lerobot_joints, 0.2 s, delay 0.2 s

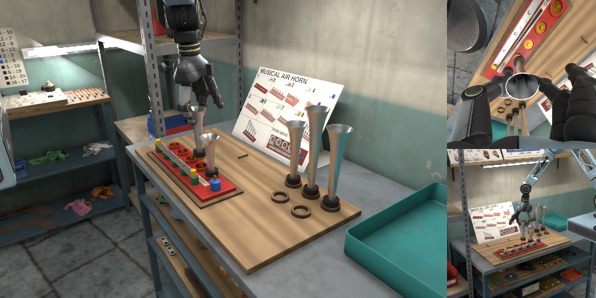R joints 1 39 28 115 -33 30 16, 628 222 217, 6 4 -100, 83 55 7, 29, tips 0 -28 175, 30 94 176, 0 25 177, -30 102 174. Torso joints 710. Base. Camera 210 -593 523, 48 77 -42, 84 -54 -4
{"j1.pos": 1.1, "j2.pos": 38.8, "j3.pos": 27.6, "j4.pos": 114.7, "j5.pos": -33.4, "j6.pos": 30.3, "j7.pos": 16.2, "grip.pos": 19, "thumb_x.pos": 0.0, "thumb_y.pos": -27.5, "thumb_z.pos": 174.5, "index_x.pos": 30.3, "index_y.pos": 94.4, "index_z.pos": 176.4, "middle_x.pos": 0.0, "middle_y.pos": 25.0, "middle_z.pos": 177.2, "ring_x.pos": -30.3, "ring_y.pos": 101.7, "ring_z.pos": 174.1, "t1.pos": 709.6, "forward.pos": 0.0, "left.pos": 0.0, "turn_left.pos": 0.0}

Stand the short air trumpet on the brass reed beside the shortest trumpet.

{"j1.pos": 0.5, "j2.pos": 39.5, "j3.pos": 26.7, "j4.pos": 114.8, "j5.pos": -34.0, "j6.pos": 29.3, "j7.pos": 16.7, "grip.pos": 9, "thumb_x.pos": 0.0, "thumb_y.pos": -13.1, "thumb_z.pos": 169.8, "index_x.pos": 30.3, "index_y.pos": 94.1, "index_z.pos": 176.5, "middle_x.pos": 0.0, "middle_y.pos": -0.6, "middle_z.pos": 167.4, "ring_x.pos": -30.3, "ring_y.pos": 107.7, "ring_z.pos": 169.7, "t1.pos": 709.7, "forward.pos": 0.0, "left.pos": 0.0, "turn_left.pos": 0.0}
